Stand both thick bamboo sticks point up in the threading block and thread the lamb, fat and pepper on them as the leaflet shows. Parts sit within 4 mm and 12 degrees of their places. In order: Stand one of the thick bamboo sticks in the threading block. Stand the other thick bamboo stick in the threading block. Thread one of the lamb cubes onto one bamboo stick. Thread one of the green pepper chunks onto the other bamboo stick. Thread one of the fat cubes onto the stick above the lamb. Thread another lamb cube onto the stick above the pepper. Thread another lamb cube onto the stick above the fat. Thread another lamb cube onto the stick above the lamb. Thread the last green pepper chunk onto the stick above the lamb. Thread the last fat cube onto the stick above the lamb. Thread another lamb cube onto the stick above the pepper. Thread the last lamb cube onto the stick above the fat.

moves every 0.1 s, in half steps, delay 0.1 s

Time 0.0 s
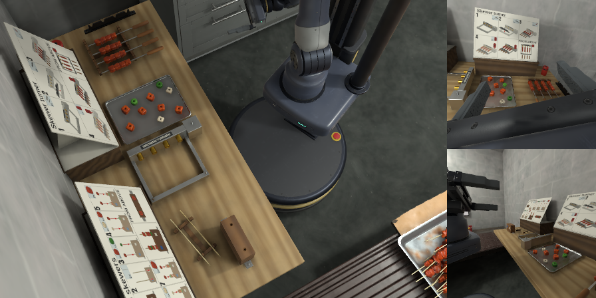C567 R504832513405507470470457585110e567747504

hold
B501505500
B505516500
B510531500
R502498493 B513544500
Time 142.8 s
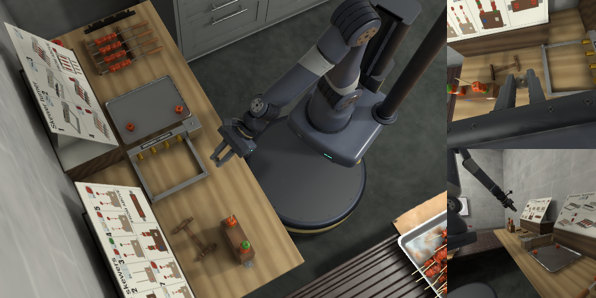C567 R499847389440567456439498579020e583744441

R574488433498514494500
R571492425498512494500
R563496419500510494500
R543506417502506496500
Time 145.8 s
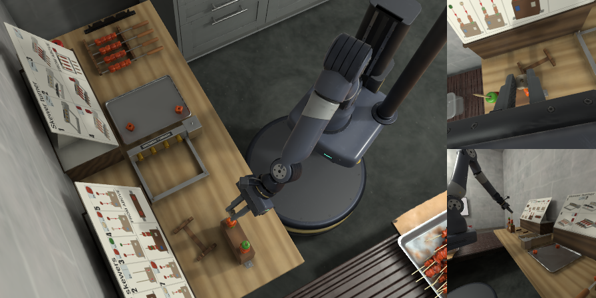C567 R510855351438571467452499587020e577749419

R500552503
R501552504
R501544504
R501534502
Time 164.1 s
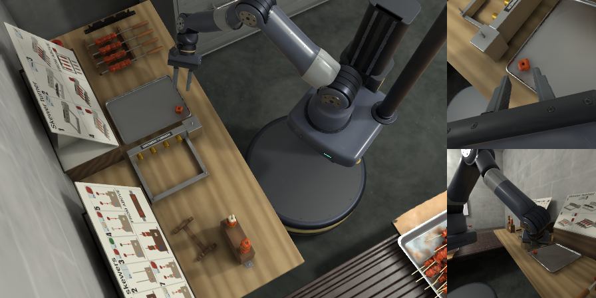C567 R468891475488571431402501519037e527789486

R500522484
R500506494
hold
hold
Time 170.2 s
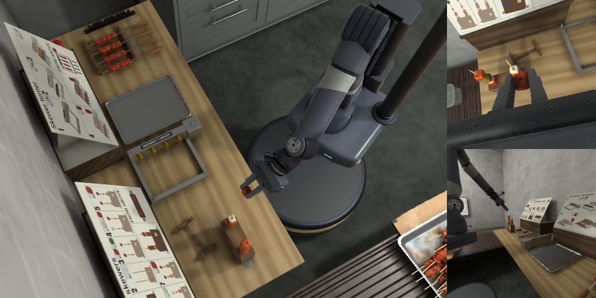C567 R521846363439573469452498588024e588744436

R499504464498500501500
R497500484
R497498497498500501500
hold
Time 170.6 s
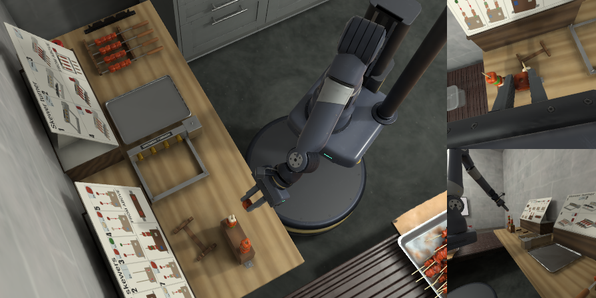C567 R521847356438572468452498588024e586745428

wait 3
R500500503
R498500504
hold
hold
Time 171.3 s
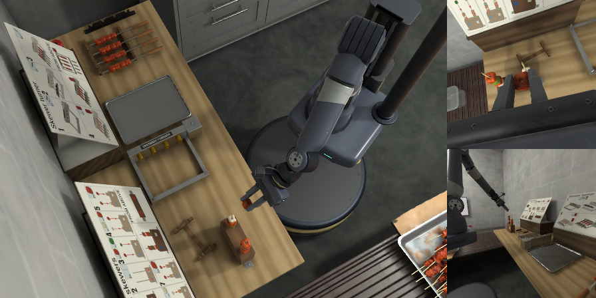C567 R521847356438572468453498588024e586745429

hold
R488498495
R475498489
R465500483499502498500
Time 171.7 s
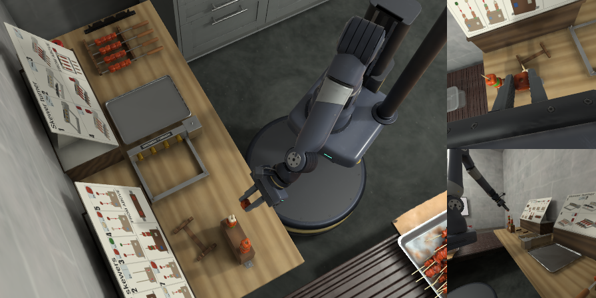C567 R520846356438572468452498588024e585745428

R459500479
R465506483
R471514488
R485522494
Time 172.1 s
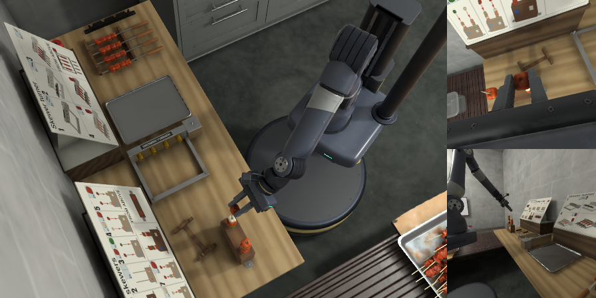C567 R511848352439572468453499588024e581747423

R496524498
R501526502
R501530502
R498542501
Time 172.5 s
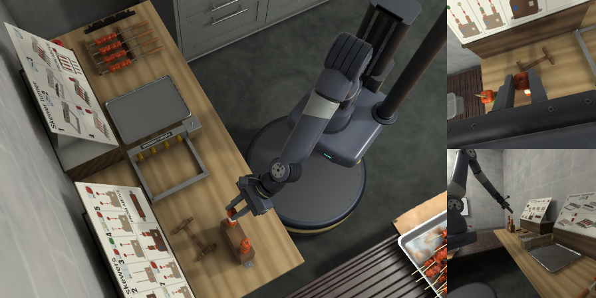C567 R510853351438572468453499588024e578749419

R500550500
R500544503
R500532503
R500524503
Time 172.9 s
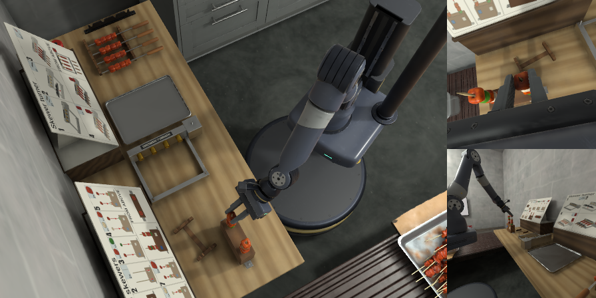C567 R510863351438572468453499588024e574752413

R501516502
R501508502
hold
hold
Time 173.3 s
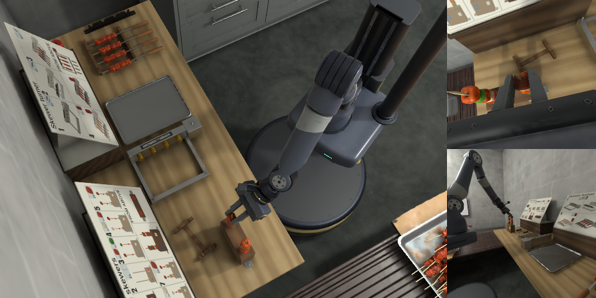C567 R510866351438572468453499588024e572754411

R498500501500500500516
hold
hold
hold
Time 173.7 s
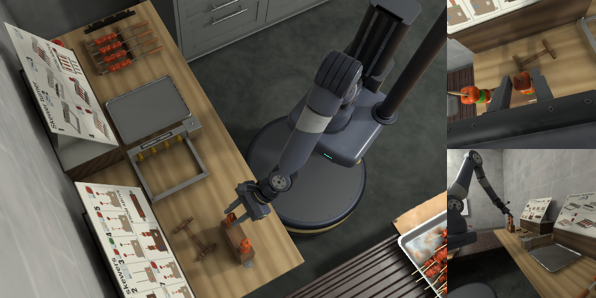C567 R510866351438572468453499588038e572754410

R503498503
R512492508
R527484517500500500530
R548468530
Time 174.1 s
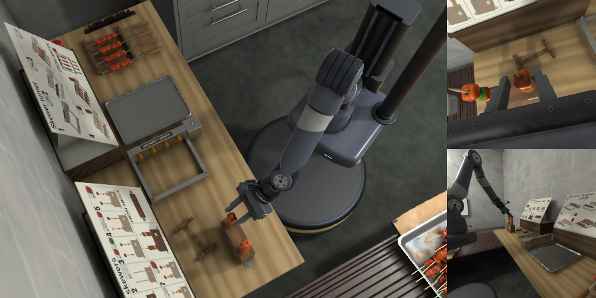C567 R511866351438572468453499588040e573754411

R566452539
R569438539
R565430537
R553430532
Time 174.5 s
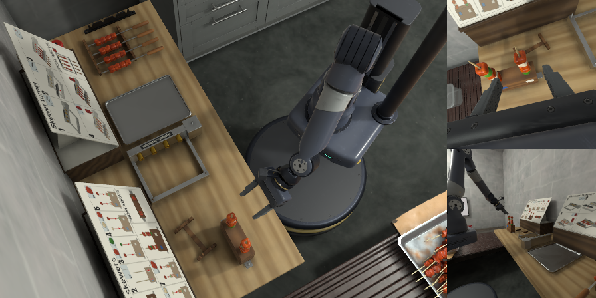C567 R525854359438572468453499588070e583747423

R543436527
R531452518
R517470511
R507486505
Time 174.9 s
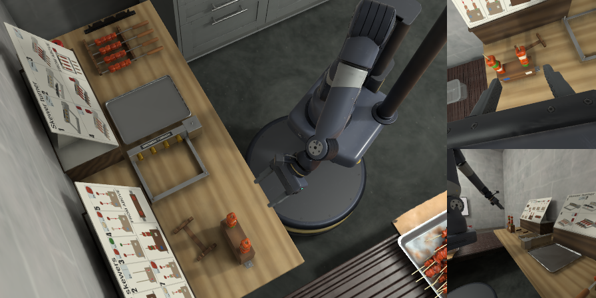C567 R534842363438572468453499588070e593743440

hold
hold
hold
hold
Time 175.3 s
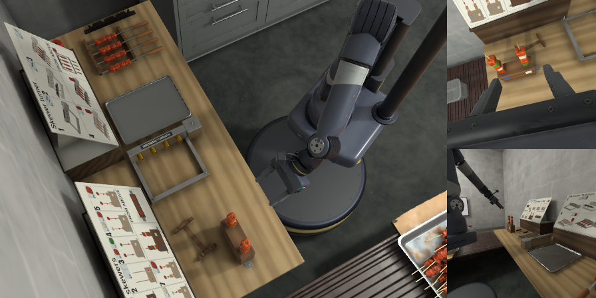C567 R534841364438572468453499588070e593743442

hold
hold
hold
hold
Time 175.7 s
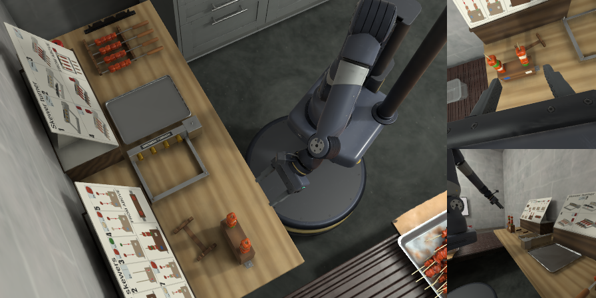C567 R534841364438572468453499588070e593743442

done
